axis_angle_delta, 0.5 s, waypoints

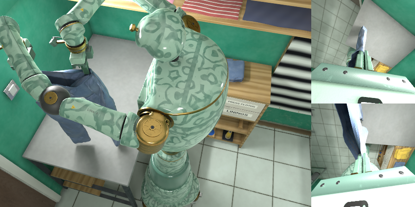R 348 26 742, 0 1 -100, 32 -95 -1, 3. L 554 87 740, 0 0 -100, 31 -95 0, 2. Base. Camera -107 565 1501, 17 -51 -84, -96 -28 -2

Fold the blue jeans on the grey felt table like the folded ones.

right position: -0.3 1.0 0.0; rotation: 0.01 -0.03 -1.00 3.4; gripper: 0.0
left position: 0.2 -0.2 0.0; rotation: 0.00 0.01 -1.00 3.5
base: 0.0 0.0 0.0
